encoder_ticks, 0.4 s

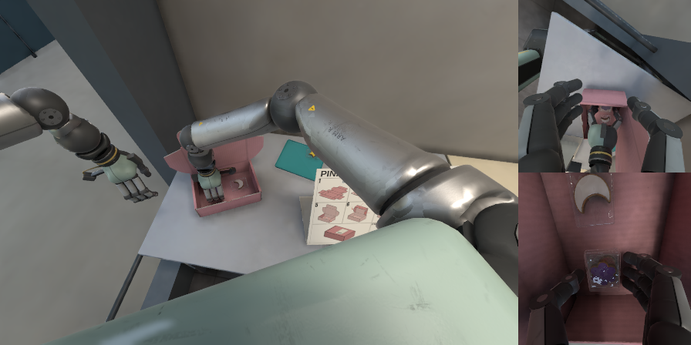R joints 83 -3 -118 66 -60 1 -17, 544 37 32, 5 0 -100, -100 1 -5, 57, tips 0 -40 145, 23 35 147, 0 35 147, -23 34 147. L joints 96 47 -106 100 -70 8 -37, 532 229 188, -1 -17 -99, 100 -1 -1, 67, tips 0 44 145, 23 -41 147, 0 -41 147, -23 -41 147. Torso joints 802. Base. Head -17 56. Camera 124 -19 736, 53 -17 -83, -30 -96 0
2987,2009,700,2804,1363,2057,1859,57,0,-40,145,23,35,147,0,35,147,-23,34,147,3140,2585,841,3183,1248,2144,1622,67,0,44,145,23,-41,147,0,-41,147,-23,-41,147,802,0,0,2048,1852,2689

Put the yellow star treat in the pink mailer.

3010,2023,716,2838,1344,2058,1872,64,0,-42,145,23,40,147,0,41,147,-23,40,147,3140,2585,841,3184,1248,2143,1622,68,0,44,145,23,-41,147,0,-42,147,-23,-41,147,802,0,0,2048,1853,2689
